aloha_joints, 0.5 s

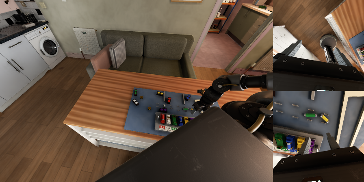R joints 74 96 -117 111 -49 -12 -68, 222 -590 84, 0 1 -100, -22 -98 -1, 54. L joints -20 147 26 92 -79 51 122, 463 432 568, 0 0 -100, 0 -100 0, 110. Torso joints 868. Base. Head -29 50. Camera 118 -37 740, 57 -31 -76, -48 -88 0
[-0.356, 2.565, 0.458, 1.611, -1.381, 0.897, 2.126, 1.00, 1.298, 1.682, -2.043, 1.940, -0.854, -0.212, -1.186, 0.49, 0.868, 0.000, 0.000, 0.000, -0.499, 0.870]

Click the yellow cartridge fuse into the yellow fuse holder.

[-0.356, 2.565, 0.458, 1.610, -1.381, 0.897, 2.126, 1.00, 1.289, 1.646, -2.025, 1.847, -0.854, -0.163, -0.845, 0.49, 0.868, 0.000, 0.000, 0.000, -0.499, 0.870]
